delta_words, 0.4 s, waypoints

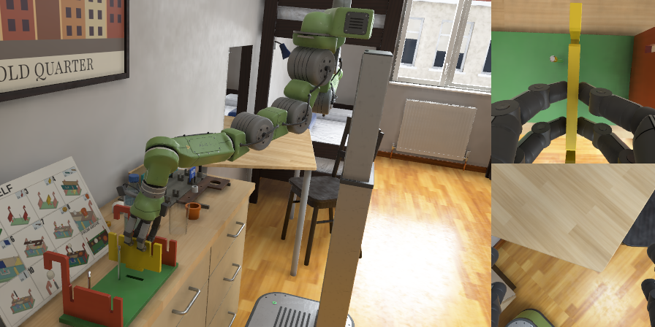R 396 434 2257, -25 90 36, 88 5 48, 126, tips 18 -74 147, 18 74 147, -18 74 147, -18 -74 147. L -225 566 976, -22 97 5, 27 1 96, 1, tips 18 8 145, 18 -9 146, -18 -10 146, -18 8 146. Base. Camera 686, 3 32 95, 100 -9 0

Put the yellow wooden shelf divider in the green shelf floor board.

R right 0i500500500m500500500 L down 16 away 1 tipaway 0 close 1t500463472i500551453m500550454r500450454 B500500500
